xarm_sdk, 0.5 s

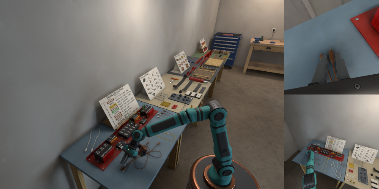R 878 112 859, 51 46 -72, 67 -74 0, 17. Base. Camera 760 895 1859, -3 -87 -49, -100 4 -1
arm.set_servo_cartesian([878.4, 112.3, 859.5, -180.0, -43.7, 42.1])
arm.set_gripper_position(131)
base.move(0.0, 0.0, 0.0)

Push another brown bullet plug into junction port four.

arm.set_servo_cartesian([889.1, 121.5, 834.3, -180.1, -43.8, 42.1])
